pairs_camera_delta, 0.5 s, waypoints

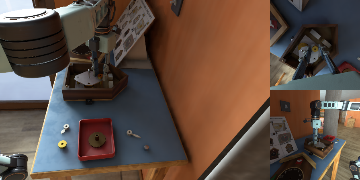R -143 -70 763, -13 74 66, 88 39 -27, 34. Camera 540, 13 -74 -66

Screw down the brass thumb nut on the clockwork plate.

position x=+0 y=+0 z=+0 rotation rx=-4.5 ry=+26.0 rz=+23.2 grip=-34
